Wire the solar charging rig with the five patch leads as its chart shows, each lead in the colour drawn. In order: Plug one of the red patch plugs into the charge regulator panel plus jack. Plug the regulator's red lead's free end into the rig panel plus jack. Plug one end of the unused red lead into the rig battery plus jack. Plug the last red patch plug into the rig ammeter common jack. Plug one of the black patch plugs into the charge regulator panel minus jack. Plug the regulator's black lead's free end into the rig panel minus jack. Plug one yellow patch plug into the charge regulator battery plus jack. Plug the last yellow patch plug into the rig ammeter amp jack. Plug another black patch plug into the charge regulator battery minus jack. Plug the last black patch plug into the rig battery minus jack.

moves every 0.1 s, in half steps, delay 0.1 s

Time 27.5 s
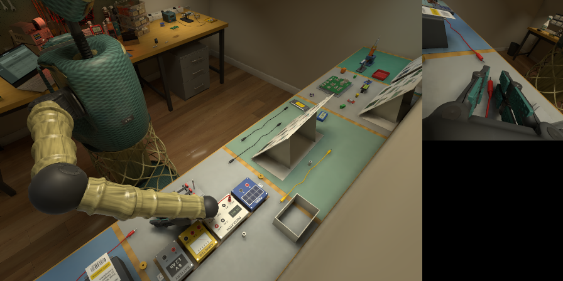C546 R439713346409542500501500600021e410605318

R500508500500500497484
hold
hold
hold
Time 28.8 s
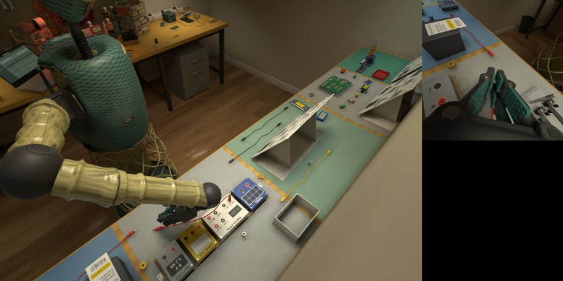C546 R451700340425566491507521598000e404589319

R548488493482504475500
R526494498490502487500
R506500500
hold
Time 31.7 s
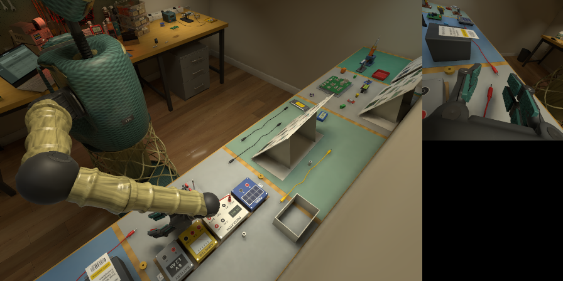C546 R440703336410542486485500599056e408596320

hold
R493516504500496500486
R487534507500492500476
R486546508500490500500
R488546508500492500500
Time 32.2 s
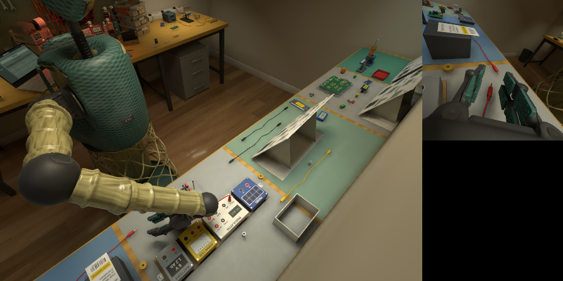C546 R439706336411542484482500598032e409597320

R494534505
R499518501
R500508500
R500508500501500499490
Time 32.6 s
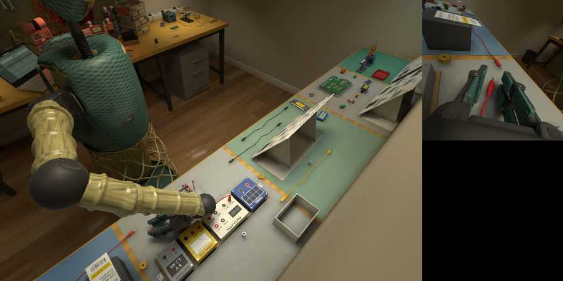C546 R437713337411542481479500598032e411602320

R500508500501500499490
R500508500501500499490
R499508501501500499475
hold
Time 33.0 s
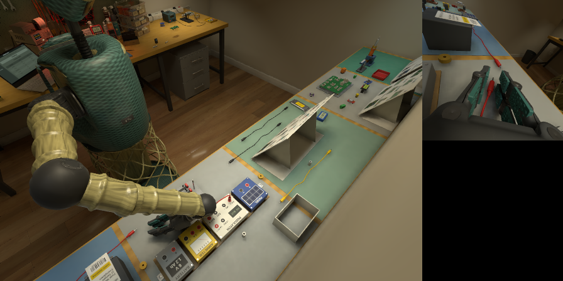C546 R438713337411541480479500598023e411602320

hold
hold
hold
R503486503497502491500
R510464507493502484500e484454504
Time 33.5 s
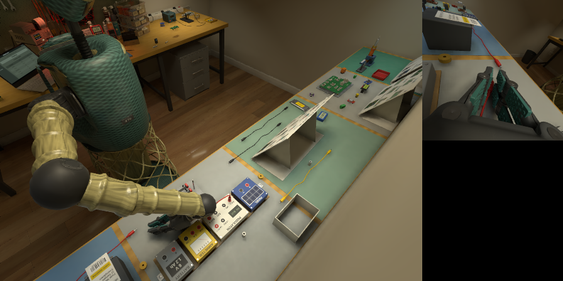C546 R438713337411541480479500598011e411602320

R525448512487502477500
R542450518481502471500
R552460520480504470500
R556472521481504468500
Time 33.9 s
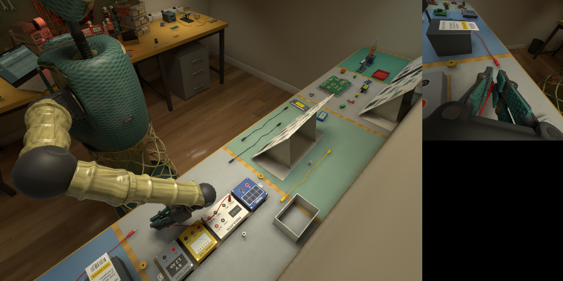C546 R443704340419554477481513597011e408591322

R557480523481504468500
R560482526481504468500
R561486527483504467500
R560490529483506467500
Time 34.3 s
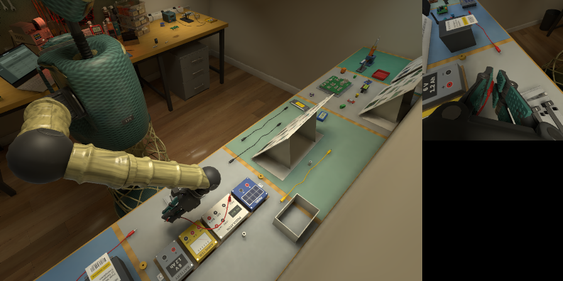C546 R455699345433568471489530595011e410583326

R559492530484508466500
R561490533485508467500e515470527
R561488536485508467500
R561488539487508466500
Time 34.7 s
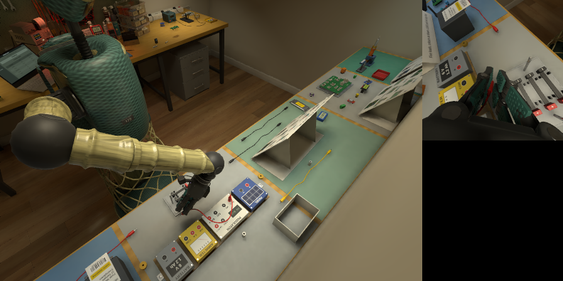C546 R468697352450579465503542591011e413577332

R563486540488510464500
R563486540491512464500
R564486544492512466500
R565486546495514466500
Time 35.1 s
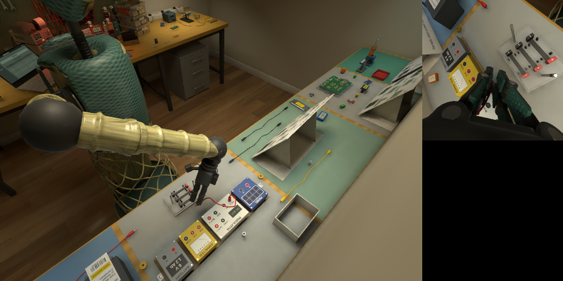C546 R482694360468586461522547586011e416572337

R569486544497514465500
R572486542498516466500
R577486543500516465500
R579488540501516466500
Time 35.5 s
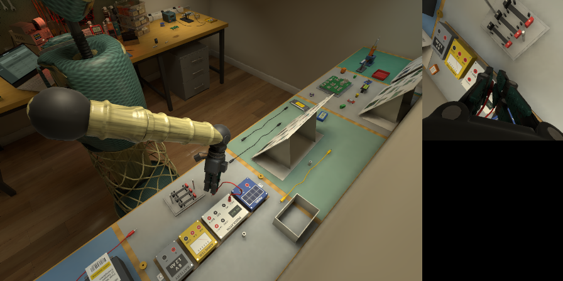C546 R497691370487591461542541581011e420570343

R581492539504516466500e522498526
R581494536505516465500
R580500535507516466500
R577508532507516466500
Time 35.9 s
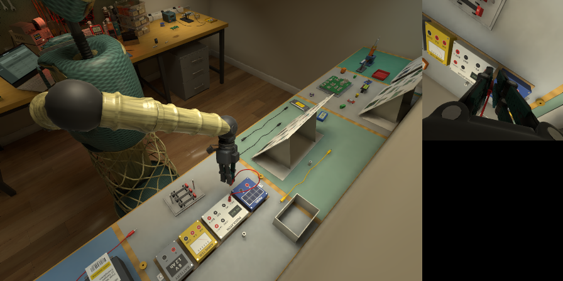C546 R514689380505593464561525575011e425569349

R569524529508516468500
R557536523507514469500
R534538512506510478500
R513532505503506486500
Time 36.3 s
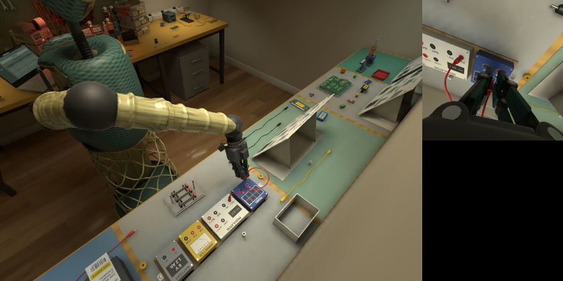C546 R529693386523592468573506568011e431574353

R503518500
hold
hold
hold
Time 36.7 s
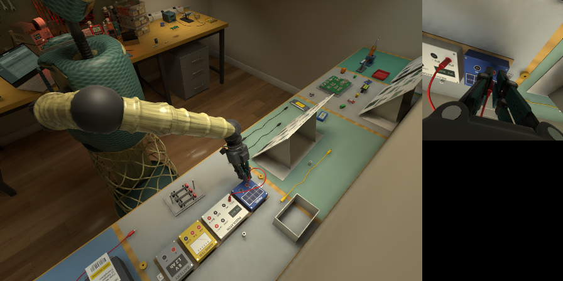C546 R531698387528591468575500566011e432576353

hold
hold
hold
hold
R500504500499500501500
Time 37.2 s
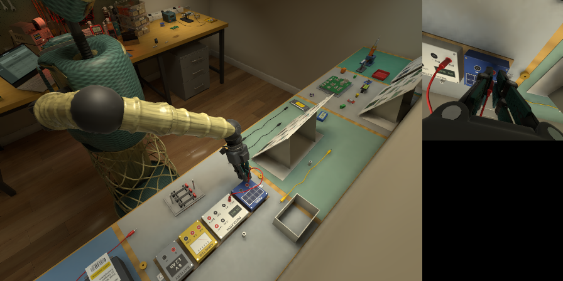C546 R531698387528591468575500566011e432576353

R500510500496500504500
R499512501494500505500
R499512501496500507500
R500512500
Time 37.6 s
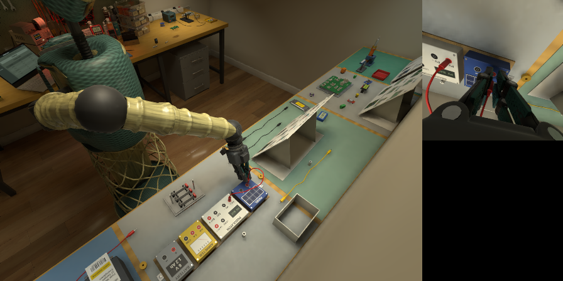C546 R531700387525591466575503566011e434577354

R500514500
R500512500
R500508500
hold
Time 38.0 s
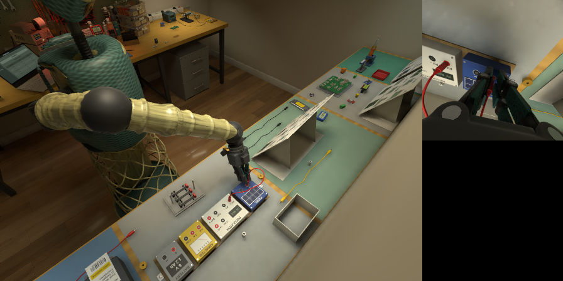C546 R531702387524591465575505566011e436579355

hold
hold
hold
R500508500
R500516500
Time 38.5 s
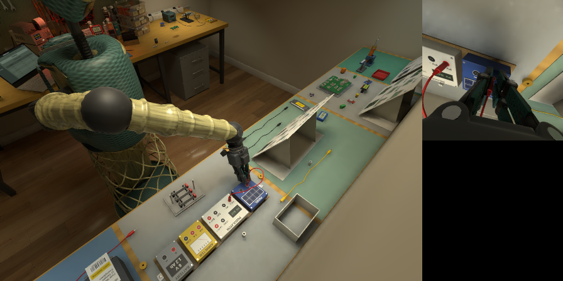C546 R531703387524591465575505566011e436579355

R500524500
R500530500
R500528500
hold
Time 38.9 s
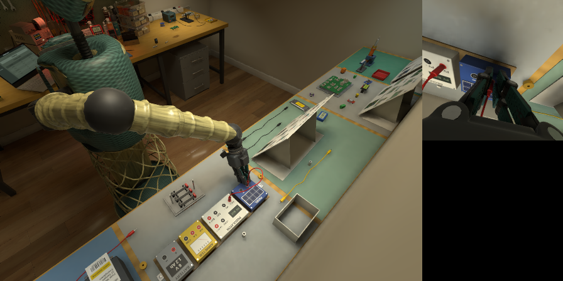C546 R531705387525590464575505566011e437580356

R500520500
R500514500
R500506500
R500500500
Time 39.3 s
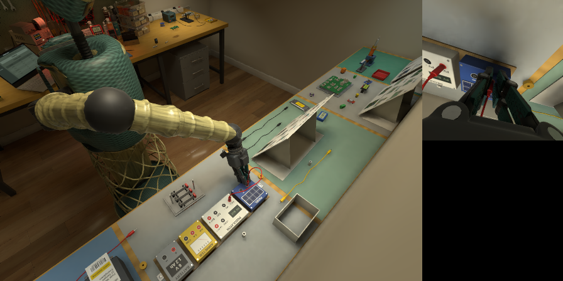C546 R531705387525590464575505566011e437580356

R500498500
hold
hold
hold
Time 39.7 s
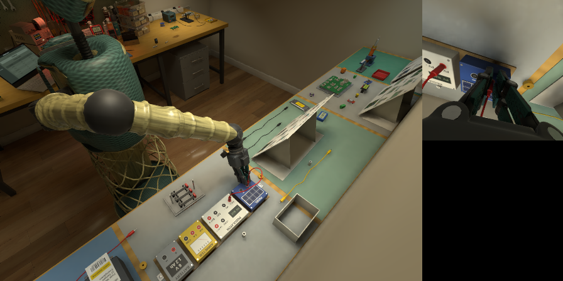C546 R531705387524591466575505566011e437580355

hold
hold
hold
hold
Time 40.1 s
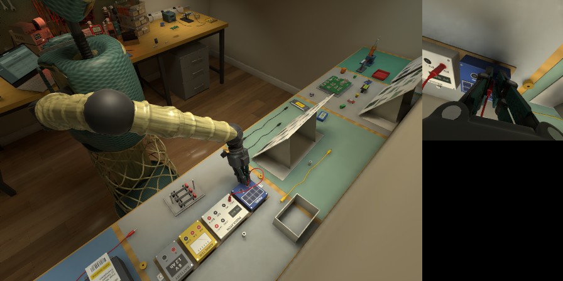C546 R531705387524591465575505566011e437580355

hold
hold
hold
hold
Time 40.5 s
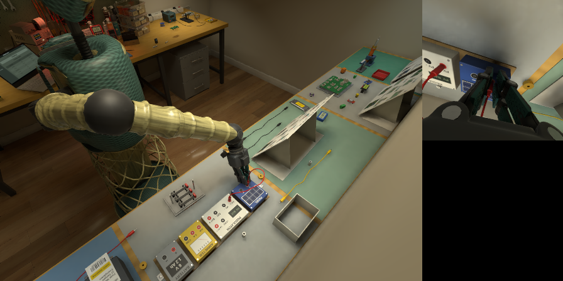C546 R531705387524591466575505566011e437580355

hold
hold
hold
hold
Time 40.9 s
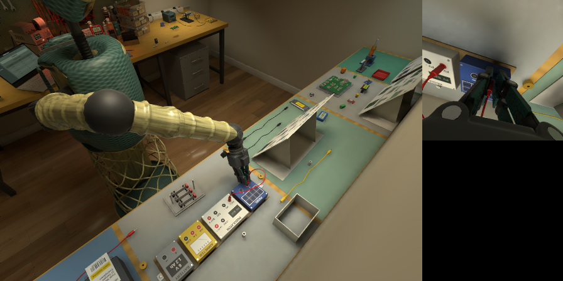C546 R531705387524591465575505566011e437580355

hold
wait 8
R499498501500500500513
hold
hold
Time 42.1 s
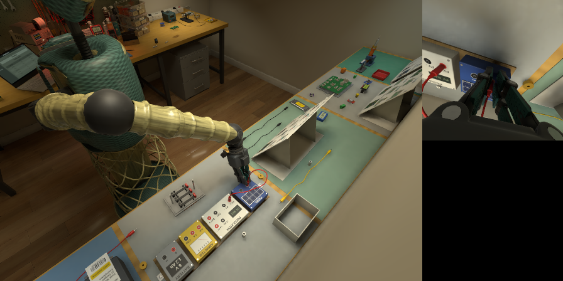C546 R531705387524591466575505566013e437580355

R500500500
R499494501
R490476510504504496500
R481458515510510490500
